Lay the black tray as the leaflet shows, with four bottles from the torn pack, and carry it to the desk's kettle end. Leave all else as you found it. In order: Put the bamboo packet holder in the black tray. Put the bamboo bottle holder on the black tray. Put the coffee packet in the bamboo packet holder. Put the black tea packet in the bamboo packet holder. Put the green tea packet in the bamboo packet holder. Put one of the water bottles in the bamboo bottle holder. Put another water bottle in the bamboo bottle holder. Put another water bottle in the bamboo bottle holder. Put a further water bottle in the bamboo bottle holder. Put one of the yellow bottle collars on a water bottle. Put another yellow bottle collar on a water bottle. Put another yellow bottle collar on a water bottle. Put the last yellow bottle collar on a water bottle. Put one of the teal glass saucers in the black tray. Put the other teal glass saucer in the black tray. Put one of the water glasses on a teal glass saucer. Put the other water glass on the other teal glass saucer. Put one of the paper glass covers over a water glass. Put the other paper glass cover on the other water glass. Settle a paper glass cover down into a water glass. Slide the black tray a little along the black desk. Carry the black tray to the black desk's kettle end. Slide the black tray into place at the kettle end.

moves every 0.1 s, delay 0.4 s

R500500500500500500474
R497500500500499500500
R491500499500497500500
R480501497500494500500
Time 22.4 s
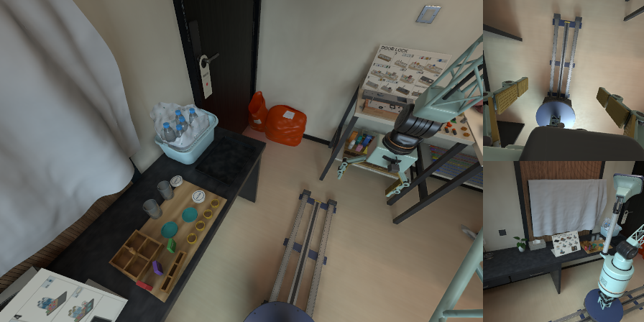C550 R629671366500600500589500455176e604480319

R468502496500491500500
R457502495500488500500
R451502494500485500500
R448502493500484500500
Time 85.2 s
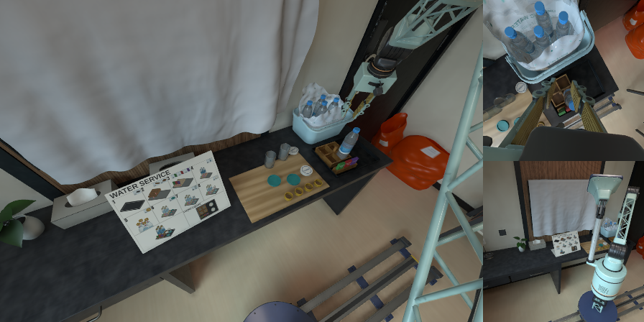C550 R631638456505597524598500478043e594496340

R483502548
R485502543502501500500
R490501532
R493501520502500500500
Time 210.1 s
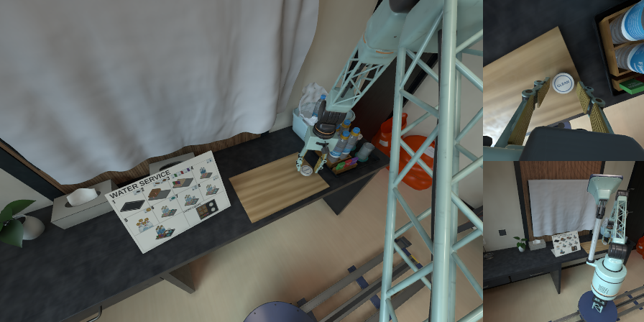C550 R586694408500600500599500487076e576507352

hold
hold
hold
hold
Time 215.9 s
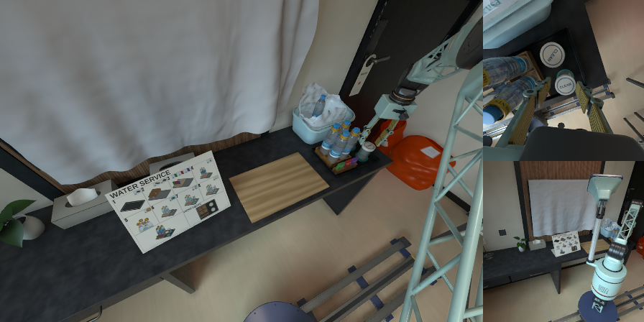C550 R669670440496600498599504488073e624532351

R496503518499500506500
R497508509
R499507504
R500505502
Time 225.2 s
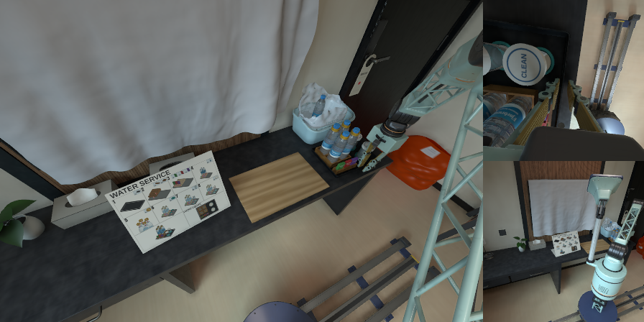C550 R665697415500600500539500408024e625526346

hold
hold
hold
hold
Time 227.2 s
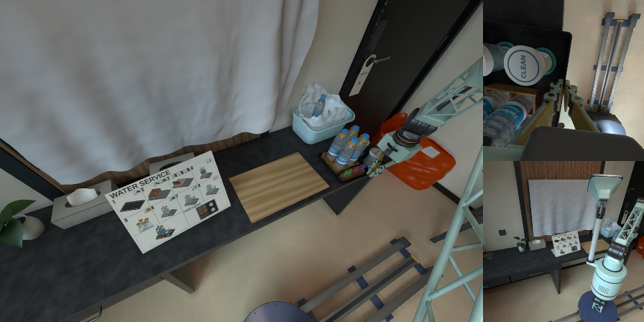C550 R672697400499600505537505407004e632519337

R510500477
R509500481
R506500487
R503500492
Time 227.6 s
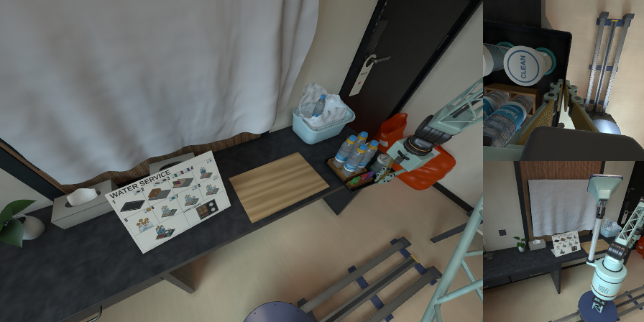C550 R677697389499600505537504407004e637516332

hold
hold
hold
R500500500500500500500
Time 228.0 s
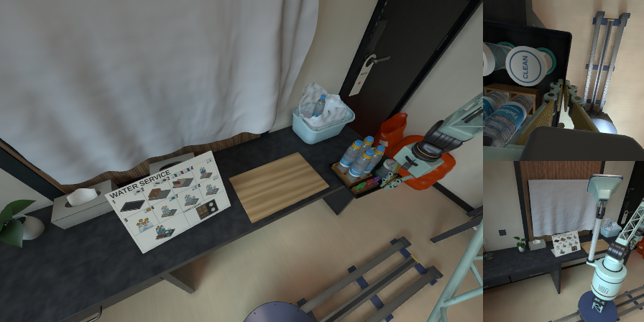C550 R680697383499600504537504407004e640514329

hold
hold
hold
R500500501497499499520
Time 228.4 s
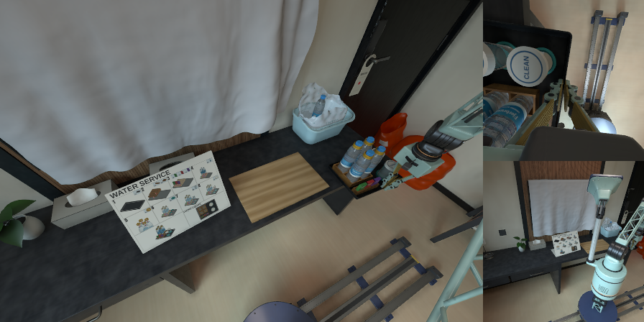C550 R680697383499600504537504407004e640514328

hold
hold
hold
hold
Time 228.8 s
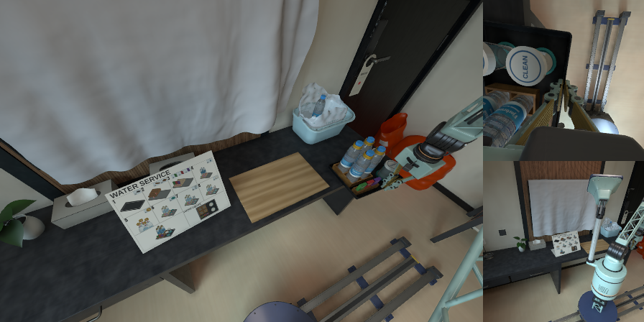C550 R680697382499600505537506407004e640514328

hold
hold
R501495500497499499500
R501488500
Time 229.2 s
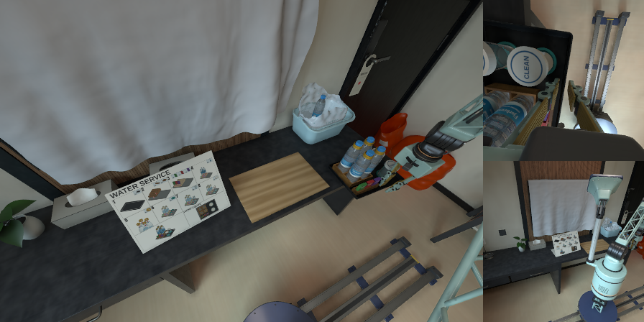C550 R680697383499600504537504407026e640514329

R500485498501501502500
R499487495507503505500
R500493494511504506500
R499499493513505507500
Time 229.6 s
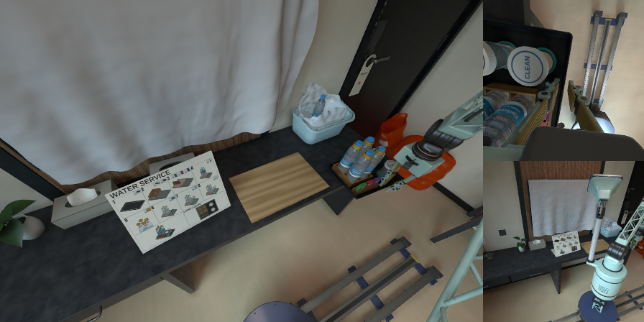C550 R680695383500600501538501408026e638513329

R499502493513505508500
R500502493513505508500
R500501493512505508500
R500501493512505508500
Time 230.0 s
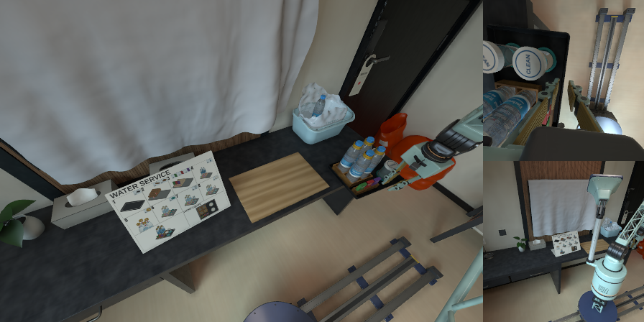C550 R679692380493599514533515407026e643509321

R500501493513505508500
R500502492514506508500
R500502492515506509500
R500502492516507510500
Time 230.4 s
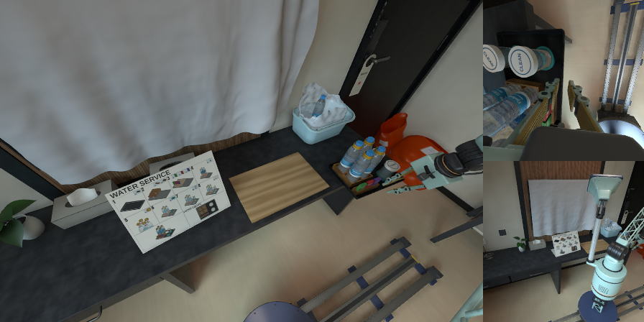C550 R679692378485594530524533409026e651509314

R500503491517507510500
R500503492518507510527
R499505492518507510500
R499505493518507510500
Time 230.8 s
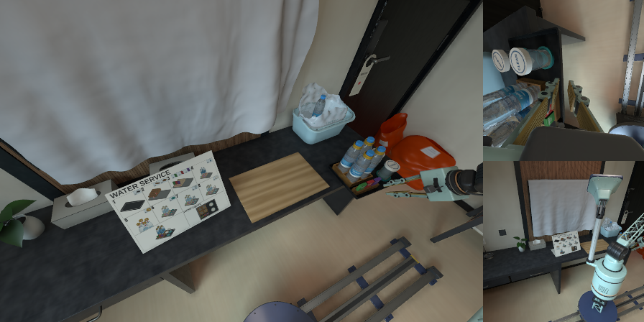C550 R678693374478584549511552415026e662513305

R498506494518507510500
R498506495518507510500
R497507495518507510500
R497507495518507509500
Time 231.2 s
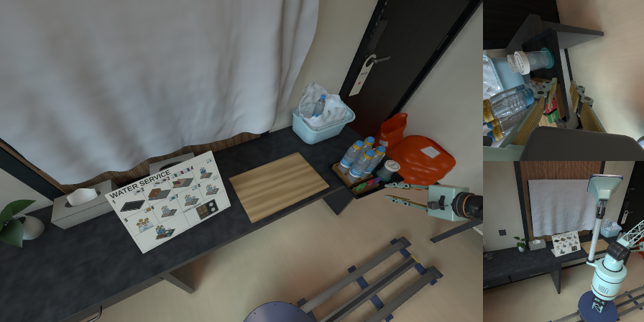C550 R678695371474567570495571430053e675524297

R498508495518507509500
R498508495518507510500
R498508495518507510500
R497508495518507510500
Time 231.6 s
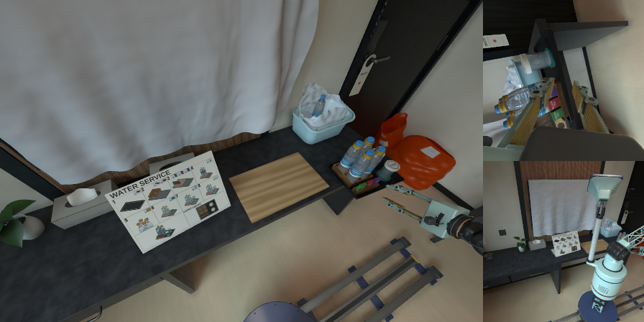C550 R677697369475545585478583449053e687541291

R497507495517507509500
R497507496516507508500
R498505497512505506500
R499504497509504504500
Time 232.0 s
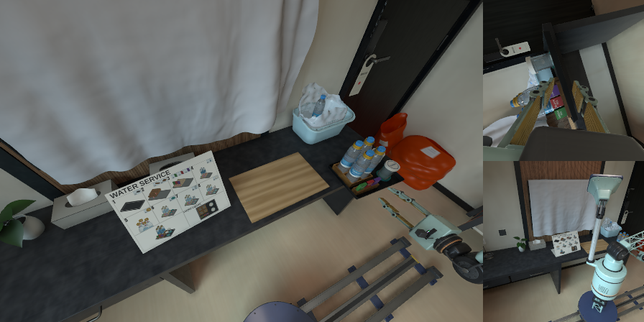C550 R676700367479521595463589472053e697564288

R499502498505502502500
hold
R500500500
hold
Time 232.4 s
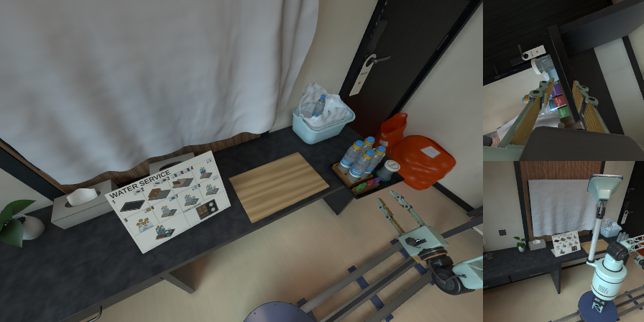C550 R675702366485503599454588490053e700582288

hold
R498500504500501501500
R496500510500503501500
R494500521500503500500
R494500530501502500500
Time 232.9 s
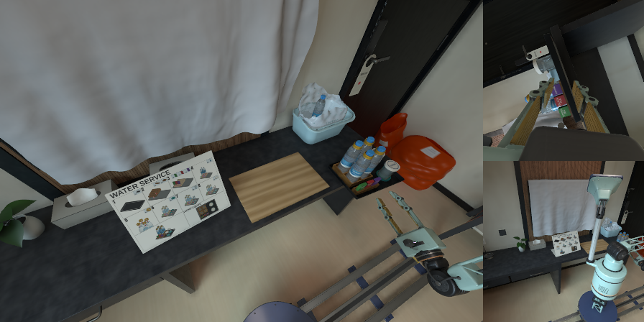C550 R675702366485501599453588492053e700584288

R495500536
R496500538500501500500
R497500538
R497500537
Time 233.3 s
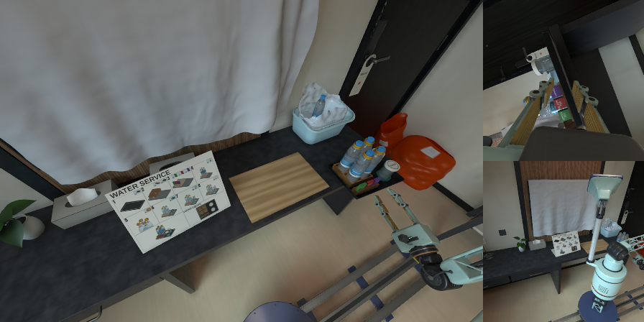C550 R673702374488501599452588493053e696584297

R497500529
R498500519
R499500509
hold
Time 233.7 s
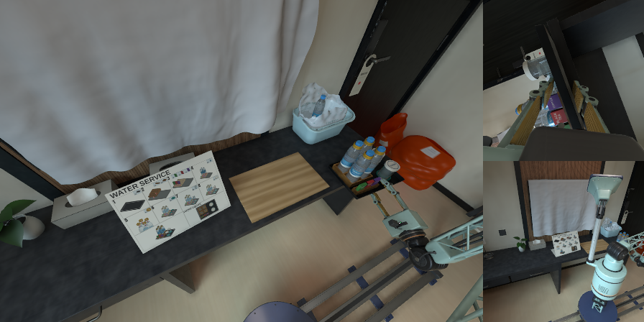C550 R671702390488501599452588494053e688584310

hold
R501500500500501500481
R500500500
hold
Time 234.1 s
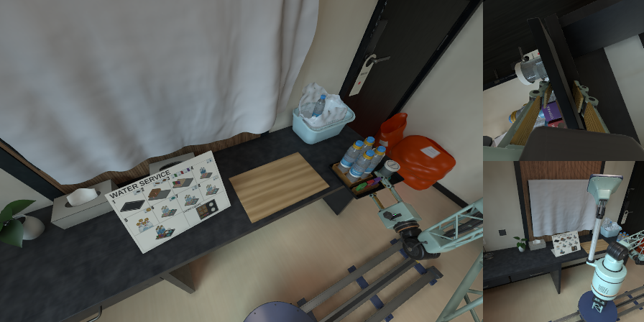C550 R670702395489501599452588494053e685584314

hold
hold
hold
hold
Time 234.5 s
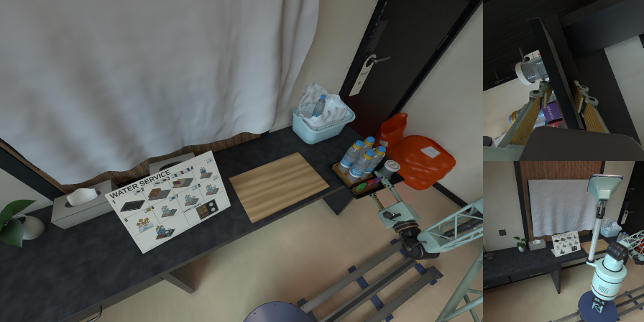C550 R670702395490501599452588494043e685584315

R502497500501500502497
hold
hold
hold
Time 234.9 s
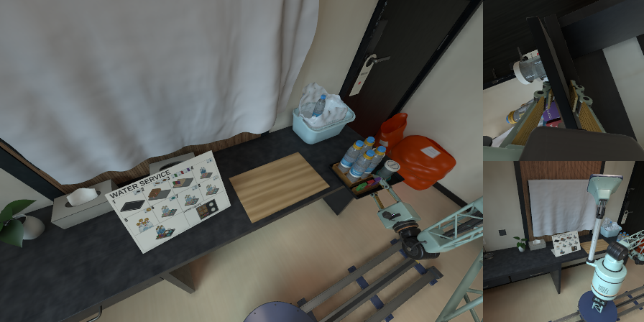C550 R670703395489502599453588493034e685583315

hold
hold
hold
R501494500
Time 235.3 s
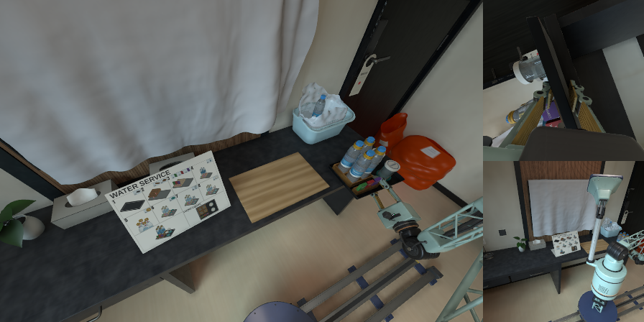C550 R670703395489502599454588493032e685583315

R501492500501500503500
R501490500
R500488500502500504500
R500488500
